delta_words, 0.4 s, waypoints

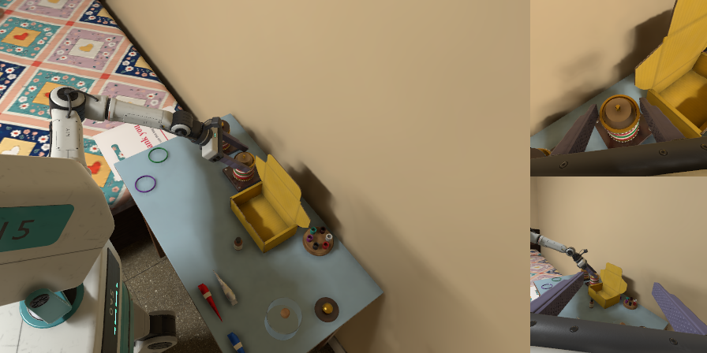R 30 745 102, 19 7 98, 98 0 -19, 128. L -1 1011 793, 74 67 6, 9 0 -100, 78. Base. Camera 1871, 6 81 58, 100 -7 0

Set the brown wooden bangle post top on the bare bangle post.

R right 0 L left 6 up 8 tipaway 0 open 9
